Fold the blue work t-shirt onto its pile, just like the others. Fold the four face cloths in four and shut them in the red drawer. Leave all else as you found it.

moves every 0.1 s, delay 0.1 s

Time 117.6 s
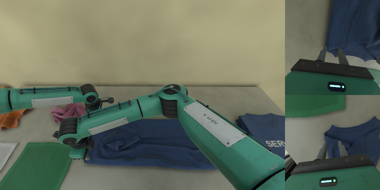C546 R437659303500600500502500600038e527588320 L438661351499600500499500400038e368572302 E500546

R500516499 L501510499
R501514499 L501508499
R501509499 L501505499
hold
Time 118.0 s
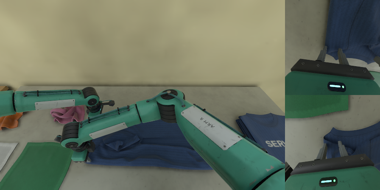C546 R437665303500600500501500600038e527591318 L438665351499600500499500400038e369574303 E500546

R501499499500500500497 L501499499
R501498499500500500509
hold
hold
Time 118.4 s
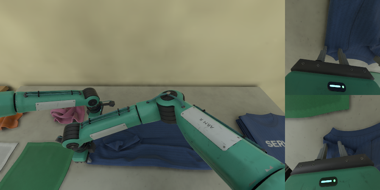C546 R437666303500600500501500600037e527591318 L438666351499600500499500400038e369574303 E500546

hold
hold
hold
R501499498 L501498499
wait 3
R501500499 L501500499
R501502499 L501503499
